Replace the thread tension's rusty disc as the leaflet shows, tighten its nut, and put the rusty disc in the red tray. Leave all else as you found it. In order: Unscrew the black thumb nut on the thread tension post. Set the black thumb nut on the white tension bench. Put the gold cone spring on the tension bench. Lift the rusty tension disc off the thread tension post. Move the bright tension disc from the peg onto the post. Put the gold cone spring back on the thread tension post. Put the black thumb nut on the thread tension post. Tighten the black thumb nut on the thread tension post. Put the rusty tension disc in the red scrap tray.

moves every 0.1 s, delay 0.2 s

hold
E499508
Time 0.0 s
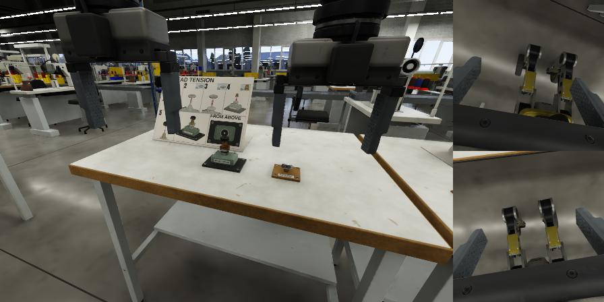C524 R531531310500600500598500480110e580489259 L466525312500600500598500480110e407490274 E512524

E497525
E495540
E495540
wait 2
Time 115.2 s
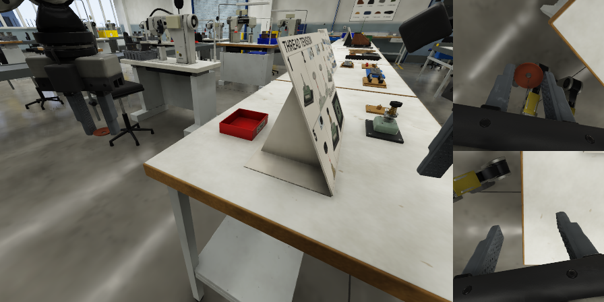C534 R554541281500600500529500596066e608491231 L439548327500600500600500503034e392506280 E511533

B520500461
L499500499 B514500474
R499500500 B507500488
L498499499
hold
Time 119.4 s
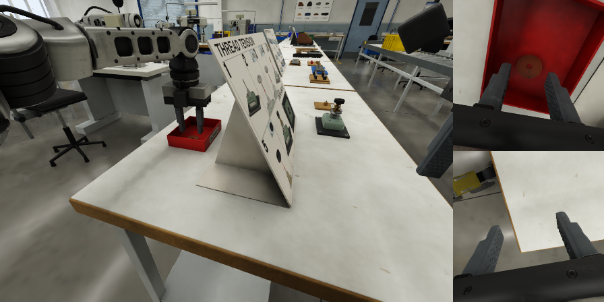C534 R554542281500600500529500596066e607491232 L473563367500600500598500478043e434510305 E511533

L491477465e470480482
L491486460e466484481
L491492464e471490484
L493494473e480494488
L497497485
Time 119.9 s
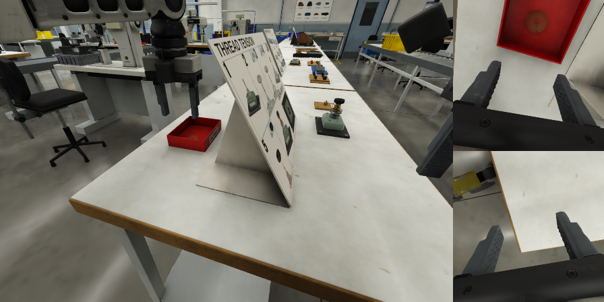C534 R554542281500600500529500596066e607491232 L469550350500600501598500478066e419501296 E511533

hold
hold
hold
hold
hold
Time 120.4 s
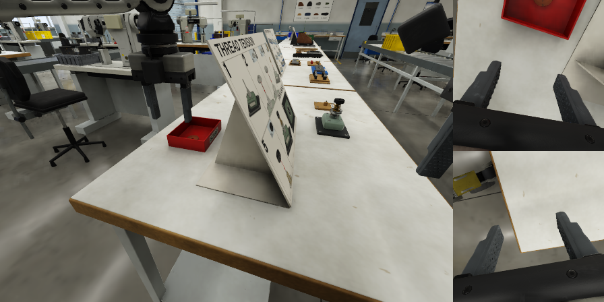C534 R554542281500600500529500596066e607491232 L467549345500600500598500478066e416500294 E511533

hold
hold
hold
hold
hold
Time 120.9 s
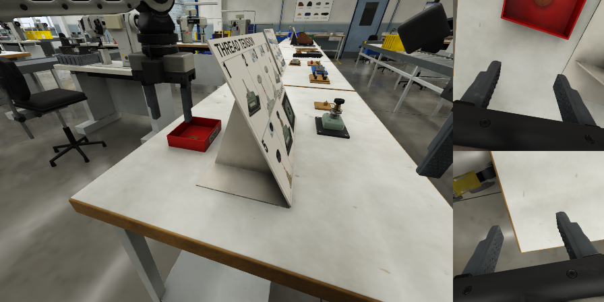C534 R554542281500600500529500596066e607491232 L467549345500600500598500478066e416500294 E511533

hold
hold
hold
hold
hold
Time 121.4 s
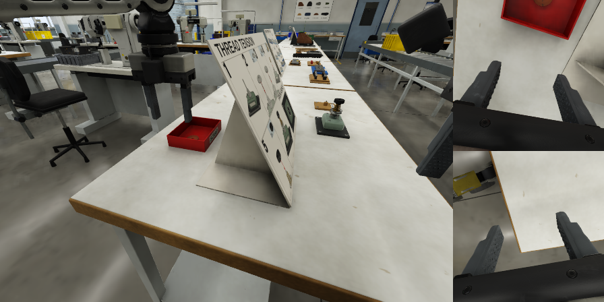C534 R554542281500600500529500596066e607491232 L467549345500600500598500478066e416500294 E511533

done
